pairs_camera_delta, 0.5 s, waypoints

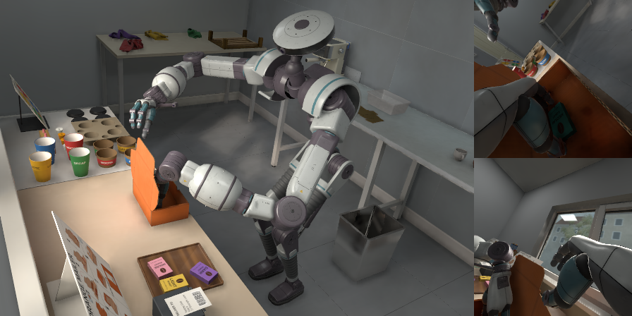R -381 -116 1694, -10 91 -40, -15 -42 -90, 60, tips 21 18 153, 30 98 154, 6 99 155. L -338 169 1682, -33 88 34, 49 47 -73, 90, tips 21 -3 153, 30 -113 155, 6 -113 155. Base. Camera 1784, 11 -87 -48

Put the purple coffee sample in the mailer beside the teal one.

R: position x=+0 y=+0 z=+0 grip=-1 thumb thumb_x=+0 thumb_y=+0 thumb_z=+0 index index_x=+0 index_y=+0 index_z=+0 middle middle_x=+0 middle_y=-1 middle_z=+0 | L: position x=+45 y=-60 z=-37 rotation rx=+0.0 ry=+0.0 rz=-0.1 grip=+1 thumb thumb_x=+0 thumb_y=+0 thumb_z=+0 index index_x=+0 index_y=-1 index_z=+0 middle middle_x=+0 middle_y=+0 middle_z=+0 | base forward=+0 left=+0 turn_left=+0.0
